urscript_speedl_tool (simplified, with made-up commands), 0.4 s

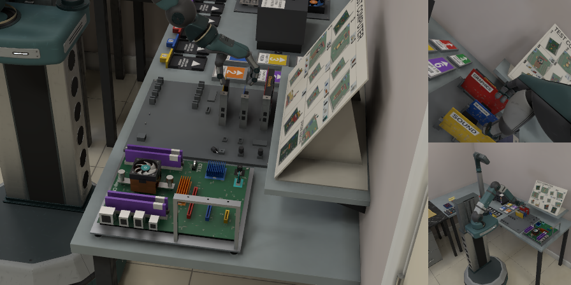R 84 925 1501, 17 98 -3, 97 -17 -15, 57, tips 15 6 124, 24 78 126, 6 79 125. Base. Camera 1040, 1 60 80, 100 -2 0

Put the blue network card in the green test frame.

speedl(in_tool([0.002, 0.012, 0.014, 0.00, 0.01, 0.00]), a=5)
rq_move(178)
set_thumb([0.000, 0.033, 0.000])
set_index([0.000, -0.018, 0.000])
set_middle([0.000, -0.019, 0.000])
set_base([0.000, 0.000, 0.000])
